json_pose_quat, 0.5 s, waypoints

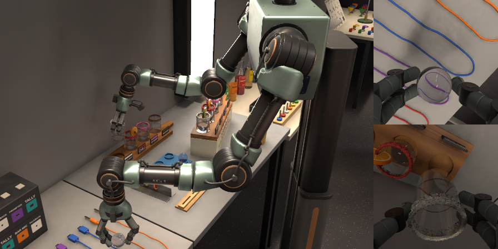R 621 -266 168, 30 -3 -95, 5 100 -2, 52, tips 0 -34 145, 12 35 147, -12 34 147. L 518 316 111, 0 1 -100, -100 -1 0, 36, tips 0 26 146, 12 -27 147, -12 -26 146. Base. Camera 293 1176 970, 3 -88 -48, -100 -3 0
{"right": {"position": [0.621, -0.266, 0.168], "rotation": [0.151, 0.025, 0.988, -0.012], "gripper": 0.052, "thumb": [0.000, -0.034, 0.145], "index": [0.012, 0.035, 0.147], "middle": [-0.012, 0.034, 0.147]}, "left": {"position": [0.518, 0.316, 0.111], "rotation": [0.003, -0.709, 0.705, 0.006], "gripper": 0.036, "thumb": [0.000, 0.026, 0.146], "index": [0.012, -0.027, 0.147], "middle": [-0.012, -0.026, 0.146]}, "base": [0.000, 0.000, 0.000]}

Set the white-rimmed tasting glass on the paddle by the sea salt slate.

{"right": {"position": [0.630, -0.254, 0.097], "rotation": [0.132, 0.003, 0.991, 0.004], "gripper": 0.037, "thumb": [0.000, -0.028, 0.144], "index": [0.012, 0.029, 0.145], "middle": [-0.012, 0.029, 0.145]}, "left": {"position": [0.518, 0.317, 0.111], "gripper": 0.021, "thumb": [0.000, 0.022, 0.145], "index": [0.012, -0.023, 0.146], "middle": [-0.012, -0.024, 0.146]}}
